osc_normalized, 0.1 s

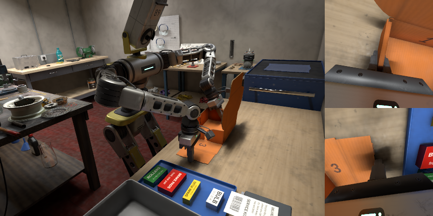R 446 -211 13, 1 -1 -100, 9 -100 1, 0. L 453 187 27, 48 1 -88, 1 -100 -1, 9. Base. Camera 743 -816 508, -53 76 -37, 83 55 -6

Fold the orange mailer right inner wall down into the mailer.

[-0.004, 0.000, 0.021, 0.014, -0.089, 0.004, 1.00, 0.000, 0.000, 0.000, 0.000, 0.000, 0.000, 0.89, 0.000, 0.000, 0.000]
